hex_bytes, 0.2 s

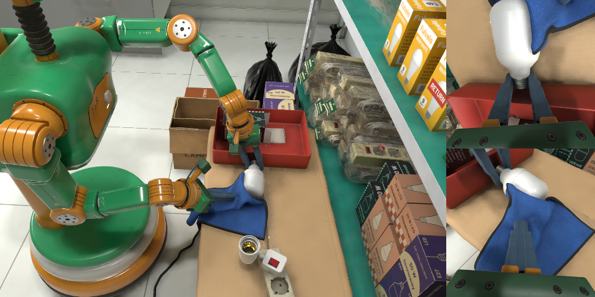R 27 735 535, 66 63 42, 53 0 -85, 0. L 102 728 637, 30 95 -4, -94 31 12, 24. Camera 1076, 1 72 70, 100 -2 0

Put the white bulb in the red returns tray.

800800800800800800FEF8067F67F680A7E57CDC57
